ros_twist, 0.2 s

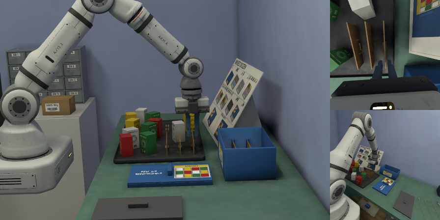R 588 140 72, 0 0 -100, 100 7 0, 14. Base. Camera 572 -1500 520, -4 98 -22, 100 4 -4

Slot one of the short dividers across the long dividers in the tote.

twist: {linear: {x: 0.002, y: 0.001, z: -0.098}, angular: {x: 0.00, y: 0.00, z: 0.00}}
gripper: {position: 0.014}
cmd_vel: {linear: {x: 0.000, y: 0.000}, angular: {z: 0.00}}
